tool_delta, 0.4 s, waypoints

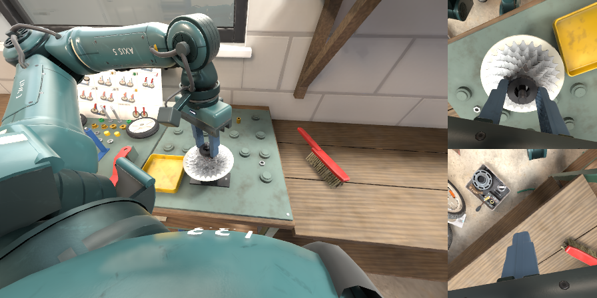R 405 197 49, 0 100 0, -84 0 55, 0. L -41 252 260, 0 100 0, -76 0 65, 38. Base. Head 33 45. Camera 392, 0 71 71, 100 0 0

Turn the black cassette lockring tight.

R500500500 L501501499500501572515 B500500500 E499500
